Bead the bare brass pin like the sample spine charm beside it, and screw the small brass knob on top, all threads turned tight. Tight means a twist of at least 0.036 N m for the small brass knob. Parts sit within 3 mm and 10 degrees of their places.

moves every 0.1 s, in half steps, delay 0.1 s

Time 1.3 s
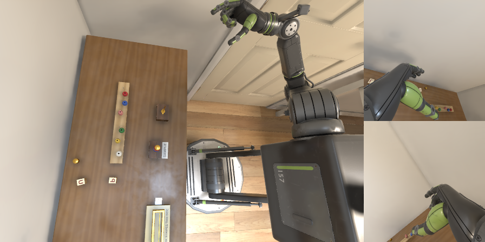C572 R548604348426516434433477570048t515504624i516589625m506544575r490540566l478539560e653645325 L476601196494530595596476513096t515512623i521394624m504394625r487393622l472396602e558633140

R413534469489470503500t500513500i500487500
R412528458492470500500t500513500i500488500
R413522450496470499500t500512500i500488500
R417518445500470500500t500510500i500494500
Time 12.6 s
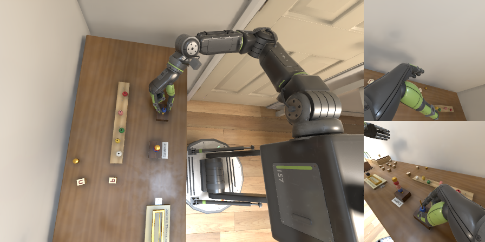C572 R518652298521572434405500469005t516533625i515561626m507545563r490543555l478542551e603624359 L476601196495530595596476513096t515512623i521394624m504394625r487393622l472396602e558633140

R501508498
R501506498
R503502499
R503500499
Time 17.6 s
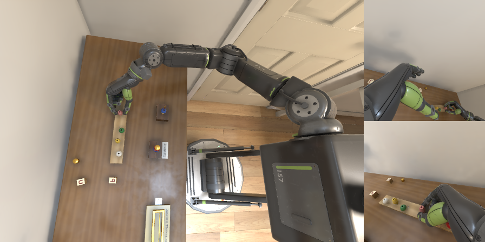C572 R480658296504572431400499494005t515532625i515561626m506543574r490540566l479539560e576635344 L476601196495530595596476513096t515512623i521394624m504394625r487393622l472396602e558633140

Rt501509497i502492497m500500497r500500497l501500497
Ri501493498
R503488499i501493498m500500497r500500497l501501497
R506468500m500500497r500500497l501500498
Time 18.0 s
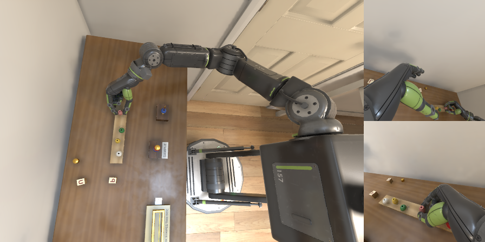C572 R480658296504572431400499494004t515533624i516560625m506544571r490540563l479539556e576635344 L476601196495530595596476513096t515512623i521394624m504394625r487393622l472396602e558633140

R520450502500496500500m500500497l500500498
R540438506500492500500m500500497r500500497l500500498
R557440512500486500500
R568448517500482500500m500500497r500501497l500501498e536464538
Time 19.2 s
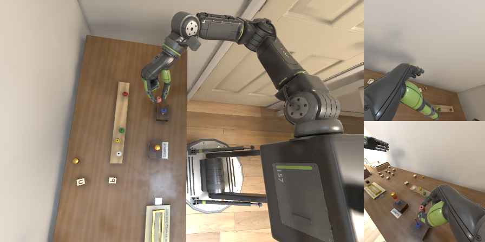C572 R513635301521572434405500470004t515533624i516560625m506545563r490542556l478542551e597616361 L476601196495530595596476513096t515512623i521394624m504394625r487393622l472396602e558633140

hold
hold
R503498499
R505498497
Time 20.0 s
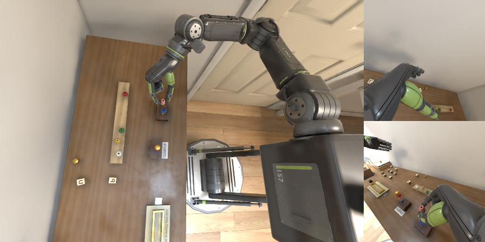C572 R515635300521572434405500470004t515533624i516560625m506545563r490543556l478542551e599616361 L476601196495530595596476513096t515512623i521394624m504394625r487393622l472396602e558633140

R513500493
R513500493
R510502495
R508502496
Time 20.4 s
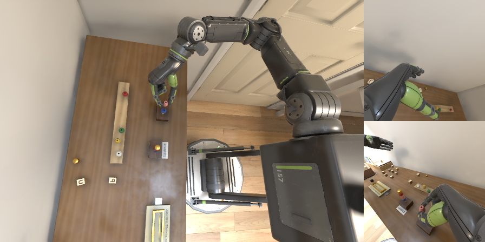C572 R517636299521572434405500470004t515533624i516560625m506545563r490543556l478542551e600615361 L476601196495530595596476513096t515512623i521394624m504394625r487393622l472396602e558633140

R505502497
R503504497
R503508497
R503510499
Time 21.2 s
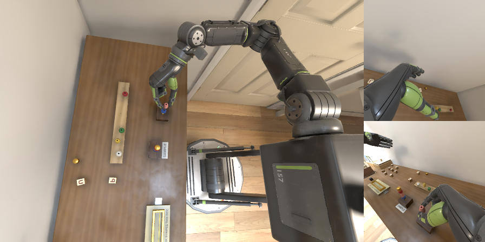C572 R517640298521572434405500470004t515533624i516560625m506545563r490543556l478542551e601618361 L476601196495530595596476513096t515512623i521394624m504394625r487393622l472396602e558633140

R503508499
R503510499
R503510499
R503508499
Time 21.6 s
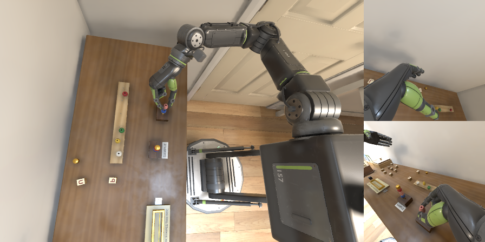C572 R517642299521572434405500470004t515533624i516560625m506545563r490543556l478542551e602619360 L476601196495530595596476513096t515512623i521394624m504394625r487393622l472396602e558633140

R501508498
R501510498
R503510499
R503508499501500503500
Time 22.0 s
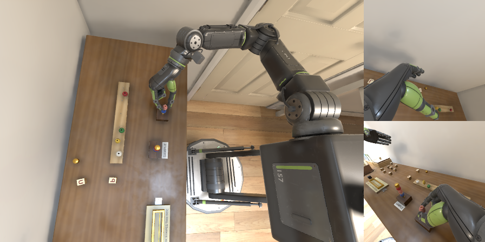C572 R517645299521572434405500470004t515533624i516560625m506545563r490543556l478542551e602620360 L476601196495530595596476513096t515512623i521394624m504394625r487393622l472396602e558633140

R503508499
R503508499
R503510499
R503510499
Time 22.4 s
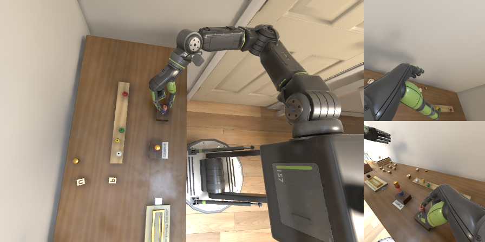C572 R517647299520572434405499470004t515533624i516560625m506545563r490543556l478542551e602621360 L476601196495530595596476513096t515512623i521394624m504394625r487393622l472396602e558633140

R501508498
R501508498
R503504499500500500500
hold
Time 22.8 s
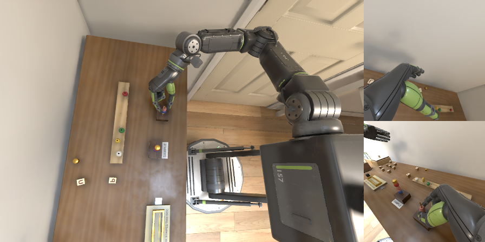C572 R517649299520572434405499470004t516533624i516560625m506545563r490543556l478542551e602623359 L476601196495530595596476513096t515512623i521394624m504394625r487393622l472396602e558633140

hold
R503498499
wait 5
Rt500505499i501495499
Rt500501500i500499500
Rt500498500i500501500
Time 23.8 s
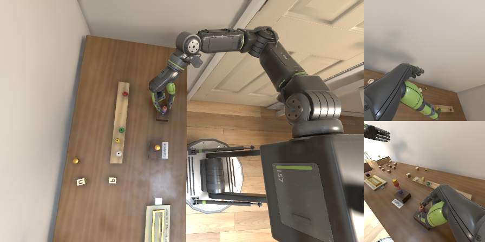C572 R517649299521572434405499470005t516532624i516561626m506545563r490543556l478542551e603622359 L476601196495530595596476513096t515512623i521394624m504394625r487393622l472396602e558633140

Rt500496500i499503500
Rt500493500i500507500m500500501r500499501l500500501
Rt500493500i500508500m500499505r500498504
Ri500506500m500499504r500499503l501498505
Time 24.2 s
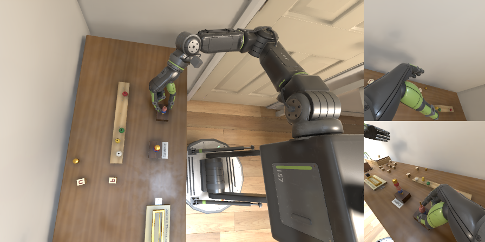C572 R517649299521572434405499470014t515526624i516567626m506544564r490542557l478542552e603622359 L476601196495530595596476513096t515512623i521394624m504394625r487393622l472396602e558633140

Ri499503500m500498508r500498506l501499503
Rm500500506r500499504l501497504
Rm500500503r500500504l501498503
R499494504m500500502r500501503
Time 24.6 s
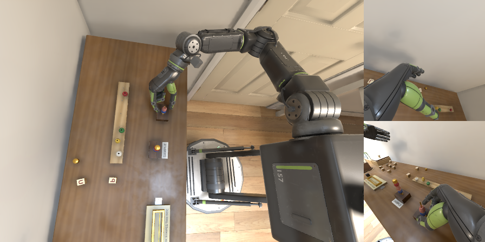C572 R517649299521572434405499470018t515524624i515570626m506543571r490541563l479538557e603623359 L476601196495530595596476513096t515512623i521394624m504394625r487393622l472396602e558633140

R492484520m500500502r500500502l500500502
R480476538500506500500r500500502
R461478551500516500500m500501502r500499501
R446486552500526500500r500499501l500501501
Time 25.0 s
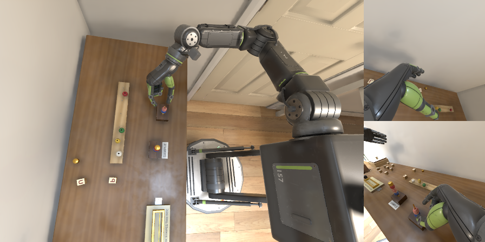C572 R512646306517572433403499475018t515524624i515570626m506543573r490541565l478538559e601621359 L476601196495530595596476513096t515512623i521394624m504394625r487393622l472396602e558633140

R440498544500530500500
R438506537500532500500
R438508531500534500500
R439510529502534501500
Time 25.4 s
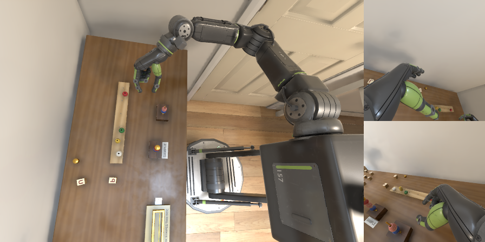C572 R496647316499572430400500501018t515524624i515570626m506544574r490540566l478539560e596622359 L476601196495530595596476513096t515512623i521394624m504394625r487393622l472396602e558633140

R436512530502532501500
R442514526500528500500
R457520512500520500500
R475520501502510501500
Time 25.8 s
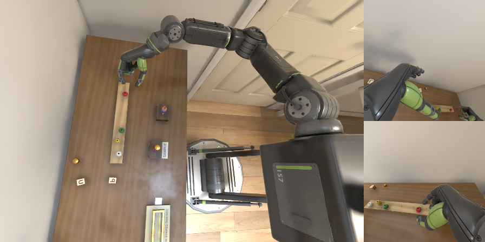C572 R485651321487572432402500518018t515524624i515570626m506544574r490540566l478539560e591625356 L476601196495530595596476513096t515512623i521394624m504394625r487393622l472396602e558633140

R490510497
R499502497
hold
hold
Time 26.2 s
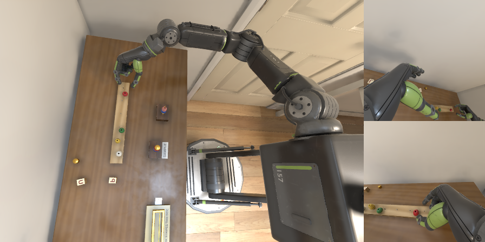C572 R484652321487572432402500519018t515524624i515570626m506544574r490540566l478539560e589626355 L476601196495530595596476513096t515512623i521394624m504394625r487393622l472396602e558633140

R500506481t500501500i500498500
R497518468500502500500t500505499i501494499m500500499r500500499l501500499
R496524467t500502500i500498500m499500500r500501500l501500500
R497526476t500503499i500496499m500500499
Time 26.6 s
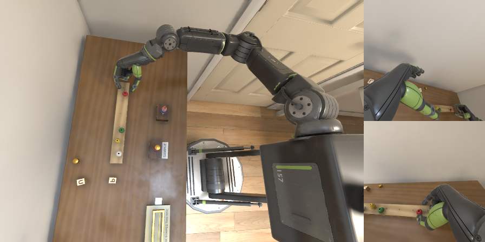C572 R482657315486572432402500520013t515527624i516567625m506544574r490540566l479539559e589628353 L476601196495530595596476513096t515512623i521394624m504394625r487393622l472396602e558633140

R500520485t500498500i500501500m500500501r500500501
R502514492t500499500i500501500
Rt500499501
hold
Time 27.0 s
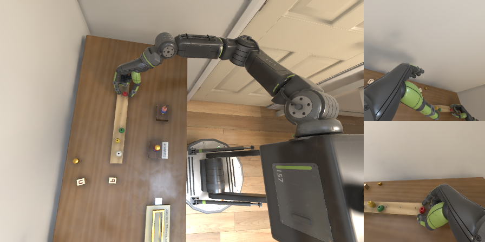C572 R482660314486572432402500520014t515526624i516567625m506543575r490540566l479539560e588630352 L476601196495530595596476513096t515512623i521394624m504394625r487393622l472396602e558633140

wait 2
Rt500505500i500496500
hold
Rt500505500
Rt500504500i500496500
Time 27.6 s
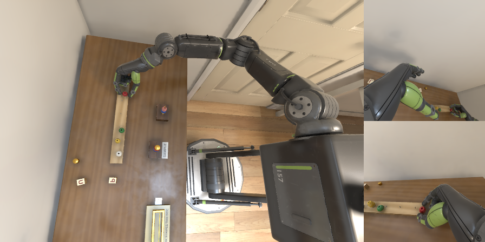C572 R482660314486572432402500520009t515530624i516564625m506544575r490540566l479539560e588630352 L476601196495530595596476513096t515512623i521394624m504394625r487393622l472396602e558633140

Rt500504500i500496500
Rt499500500i499500500
Rt500504499i500496499m500500499r500500499l500500499
Rt501507498i501493498m500500497r500500497l500500497
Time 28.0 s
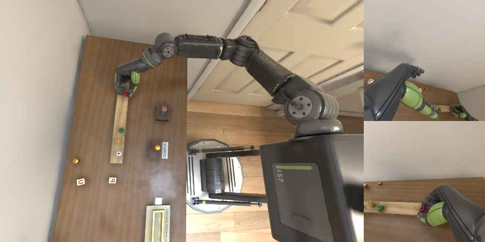C572 R482659314486572432402500520007t515532625i515563626m506544575r490540566l479539560e588630352 L476601196495530595596476513096t515512623i521394624m504394625r487393622l472396602e558633140

R503494499
R505476497500498500500t500509498i501492498m500500497r500500497l501500497
R512454495500494500500m500500497r500500497l501501498
R529440488500486500500m500500497r500500497l501501498
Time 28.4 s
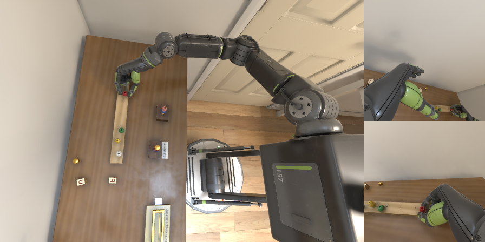C572 R483655314488572432402500518005t515533624i515562625m506544571r490540562l479540556e588628353 L476601196495530595596476513096t515512623i521394624m504394625r487393622l472396602e558633140

R546436481500476500500t501508498m500500497r500500497l500500498
R555446477500468500500m500500497r500500497l500500498
R558454476499466502500m500500497l500500498
R558462476500466500500m500500497r500501498l500501498
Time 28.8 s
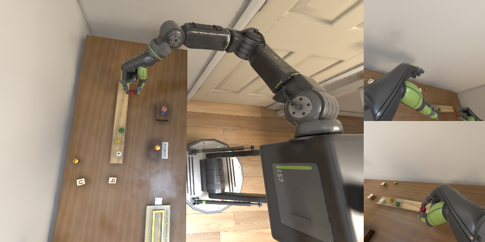C572 R494644309501572431400500497005t515533624i515562625m507544567r490540559l479540553e592623357 L476601196495530595596476513096t515512623i521394624m504394625r487393622l472396602e558633140

R560464477500466500500t502508497m500500497r500501498
R560462475500468500500e511478512
R559464472500472500500i501491497m500501498r500501499l500501499
R547478471500480500500
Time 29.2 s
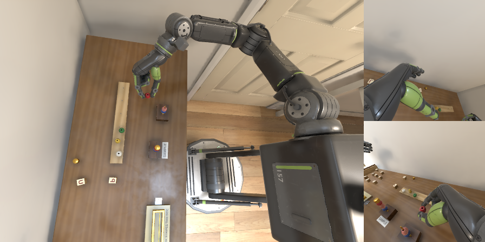C572 R506637305516573433403500477005t515534624i515562625m507544564r490541557l479541552e594618360 L476601196495530595596476513096t515512623i521394624m504394625r487393622l472396602e558633140

R534492471498488499500
R519498481i501492498m500500499r499501499
hold
hold
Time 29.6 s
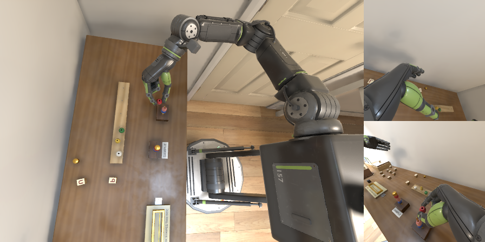C572 R512636300521572434405500470005t515533624i515562625m507545563r490542556l478542551e596618360 L476601196495530595596476513096t515512623i521394624m504394625r487393622l472396602e558633140

hold
R503498497
R508498496
R512498495
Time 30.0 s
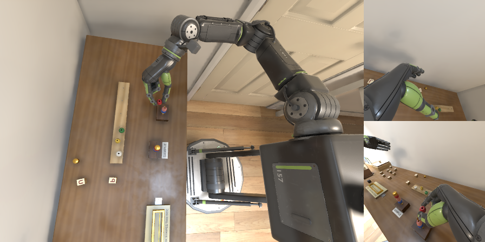C572 R512636300521572434405500469005t515533624i515562625m507545562r490542556l478542551e596618360 L476601196495530595596476513096t515512623i521394624m504394625r487393622l472396602e558633140

R514498496
R514498496
R513498493
R513500493
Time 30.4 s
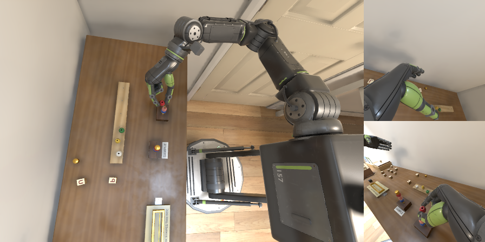C572 R515636299521572434405500469005t515533624i515562625m507545562r490542556l478542551e598617361 L476601196495530595596476513096t515512623i521394624m504394625r487393622l472396602e558633140

R514500496
R512500495
R509502497
R507502498
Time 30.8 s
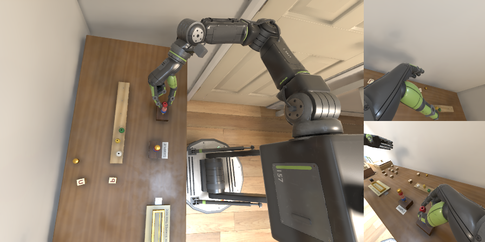C572 R517637298521572434405500469005t515533624i515562625m507545562r490542556l478542551e600617361 L476601196495530595596476513096t515512623i521394624m504394625r487393622l472396602e558633140

R505504497
R503506497
R503508499
R503508499
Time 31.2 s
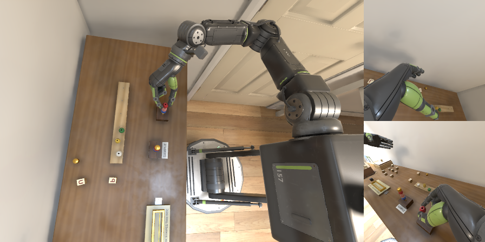C572 R517639298521572434405500469005t515533624i515562625m507545562r490542556l478542551e601618361 L476601196495530595596476513096t515512623i521394624m504394625r487393622l472396602e558633140

R503510499
R503510499t500508498r500501499
R503510499
R503508499
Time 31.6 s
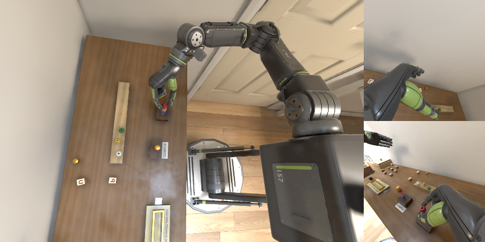C572 R517641298521572434405500469005t515533624i515562625m507545562r490543556l478542551e601619360 L476601196495530595596476513096t515512623i521394624m504394625r487393622l472396602e558633140

R503508497
R503510497
R503510499
hold
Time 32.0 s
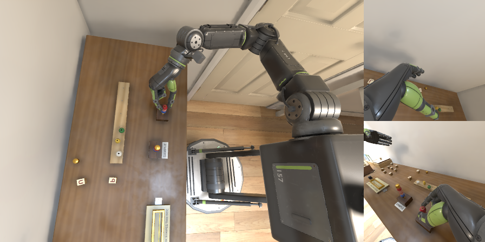C572 R517643298521572434405500469005t515533624i515562625m507545562r490543556l478542551e602620360 L476601196495530595596476513096t515512623i521394624m504394625r487393622l472396602e558633140

R503498499
hold
hold
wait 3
Rt500507499i501492498
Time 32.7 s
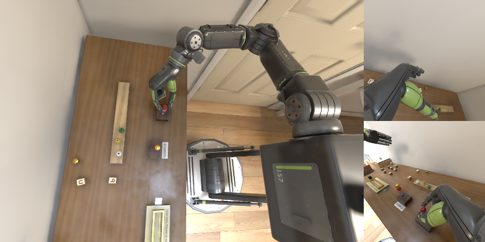C572 R517643298521572434405500469005t515533624i515562625m507545562r490543556l478542551e602620360 L476601196495530595596476513096t515512623i521394624m504394625r487393622l472396602e558633140

Rt500503499i500497499
Rt500499500i500501500
R501498498t500497500i500503500
Rt500495500i500505500
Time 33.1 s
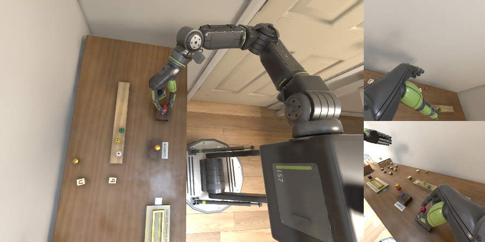C572 R517643298521572434405500469009t515531624i515564626m507545562r490543556l478542551e601620360 L476601196495530595596476513096t515512623i521394624m504394625r487393622l472396602e558633140

Rt500492500i500508500m500499504r500499504l500498502
Rt500494500i500505500m500499506l501497503
R503496499m500500507r500498507l500499504
Rm500500506l500500503
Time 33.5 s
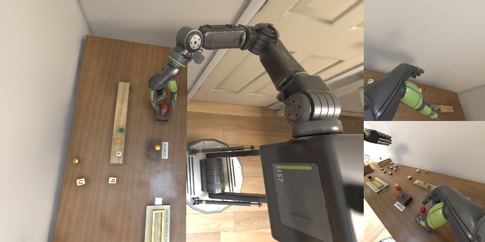C572 R517643298521572434405500469018t515524624i515570626m507544569r490541561l478540555e601620360 L476601196495530595596476513096t515512623i521394624m504394625r487393622l472396602e558633140

R495478494503500499500m499500506r500500504l500500502
R487458488503502499500m499500502r500500502l500500502
R463458472503510497500m500500502r500500502e454500492
R440474456506520494500l501500502e433520479
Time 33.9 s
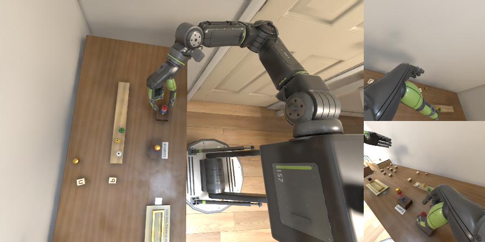C572 R511637294519573434403503474018t515524624i515570626m506544573r490541565l478540557e596619360 L476601196495530595596476513096t515512623i521394624m504394625r487393622l472396602e558633140

R424490447504528493500r500500502l501500502
R425504445502532492500m500500501
R429510446502536492500l500500501
R434512450506538495500
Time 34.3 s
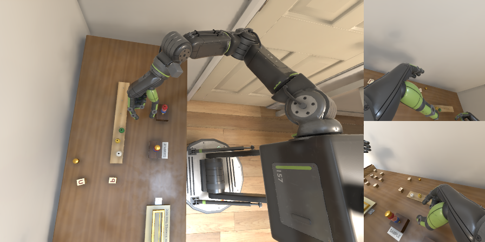C572 R496638285510573433401509495018t515524624i515570626m507543574r490541566l479540559e580625352 L476601196495530595596476513096t515512623i521394624m504394625r487393622l472396602e558633140

R439514454509536497500
R444512457514534496500
R448512459520532496500
R450510459524530497500
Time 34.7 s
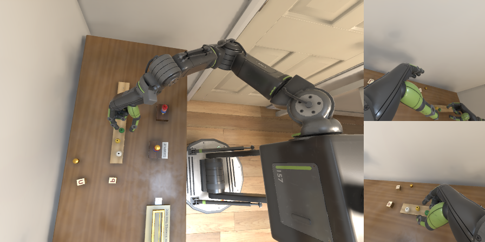C572 R483642276497580440403511520018t515524624i515570626m506543574r490541566l478539559e567629342 L476601196495530595596476513096t515512623i521394624m504394625r487393622l472396602e558633140

R455508463526526496500
R456508465527524494500
R458508466529522494500
R458508466530520492500
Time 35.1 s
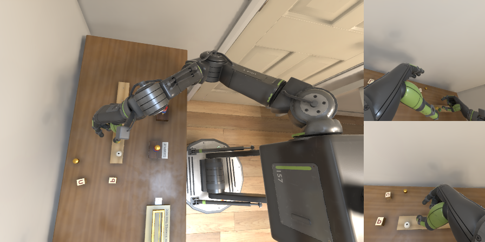C572 R473644269491590458409509540018t515524624i515570626m506543574r490541566l478539559e552628328 L476601196495530595596476513096t515512623i521394624m504394625r487393622l472396602e558633140

R458506466530520491500
R458506466530520491500
R457508464530520491500
R453508462530518491500
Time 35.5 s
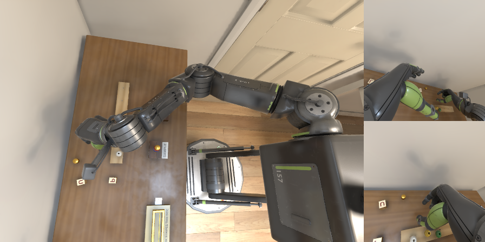C572 R462647262495598483417505556018t515524624i515570626m506543574r490541566l478539559e540622309 L476601195495530595596476513096t515512623i521394624m504394625r487393622l472396602e558633140

R449510461528518490500
R449512461524518491500
R453514462519514493500
R461518469511510497500
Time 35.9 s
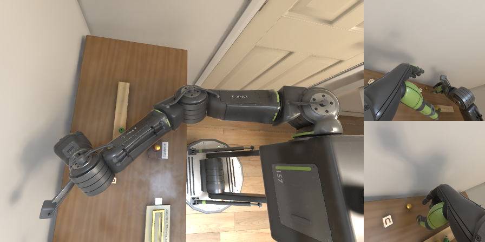C572 R451650254501600500425501566018t515524624i515570626m506543574r490541566l478539559e533612285 L476601195495530595596476513096t515512623i521394624m504394625r487393622l472396602e558633140

R473518479
hold
R500502500499500502500
hold
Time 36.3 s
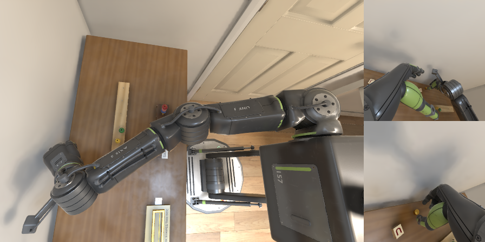C572 R448652252500600501426500567018t515524624i515570626m506543574r490541566l478539559e532609276 L476601195495530595596476513096t515512623i521394624m504394625r487393622l472396602e558633140

hold
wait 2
R503498505
hold
R503500505
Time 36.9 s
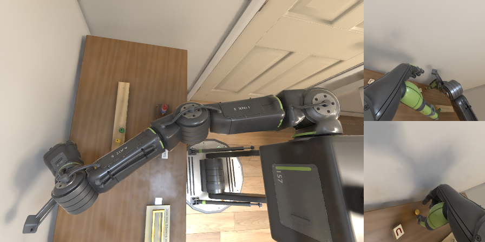C572 R448653252500600500426500567018t515524624i515570626m506543574r490541566l478539559e532609277 L476601195495530595596476513096t515512623i521394624m504394625r487393622l472396602e558633140

hold
R503498503
Rt500502500i499498500
R505510504t500504499i500495499m500500499r500500499
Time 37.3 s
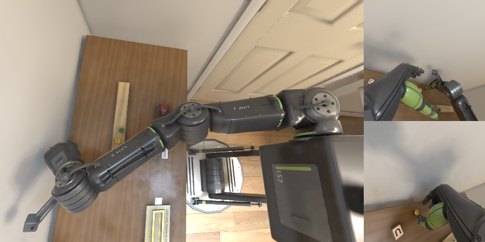C572 R448653252500600500426500567016t515525624i515569626m506543574r490541566l478539559e532609277 L476601195495530595596476513096t515512623i521394624m504394625r487393622l472396602e558633140

R505528504t500502500i500498500m499500500
R503536503
R504532501m500500501
R504524501
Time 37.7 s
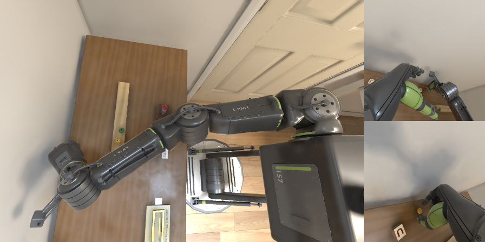C572 R449661253500600500426500567014t515526624i515568626m506543574r490541566l478539559e533612276 L476601195495530595596476513096t515512623i521394624m504394625r487393622l472396602e558633140

R503514503r500500501
R503506503
hold
hold
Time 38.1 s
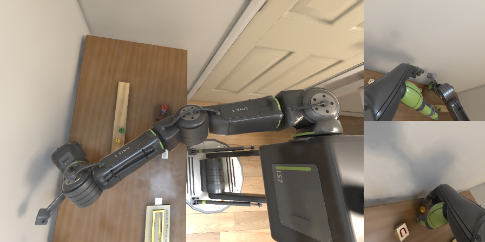C572 R449662253500600500426500567015t515526624i515568626m506543574r490541566l478539559e534614276 L476601195495530595596476513096t515512623i521394624m504394625r487393622l472396602e558633140

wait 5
Rt500505500i500494500
hold
Rt500505500i500494500
Rt500504500i500494500
Rt500504500i500494500
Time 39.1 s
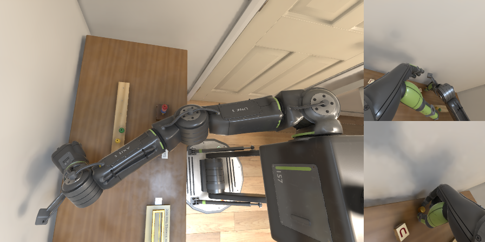C572 R449662253500600500426500567006t515531624i515562626m506543574r490541566l478539559e534614276 L476601195495530595596476513096t515512623i521394624m504394625r487393622l472396602e558633140

Rt500504500i501493500
Rt500504499i501495498m500500499r500500499
Rt501508497i502492496m500500497r500500497l501500498
R505490504t501510496i501492496
